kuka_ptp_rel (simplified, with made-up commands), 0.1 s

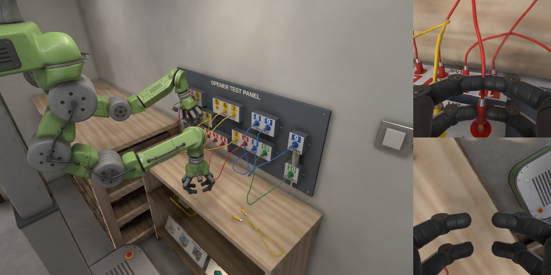R joints 15 -37 71 66 136 125 -29, 401 -283 94, 0 0 -100, -87 49 0, 20, tips 19 -18 131, 18 18 130, -18 18 130, -18 -18 131. L joints -13 25 31 56 147 123 65, 639 26 204, 17 -22 -96, -1 97 -23, 0, tips 19 6 130, 18 -4 130, -18 -11 129, -18 11 129. Torso joints 773. Base. Camera -50 -914 805, 54 67 -51, 76 -65 -6

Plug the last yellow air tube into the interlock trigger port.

R: PTP_REL {A1 -0.01, A2 0.07, A3 -0.02, A4 -0.06, A5 -0.01, A6 0.00, A7 0.01}
R: GRIP(20.1)
L: PTP_REL {A1 0.06, A2 0.35, A3 0.06, A4 -0.27, A5 -0.14, A6 0.27, A7 -0.18}
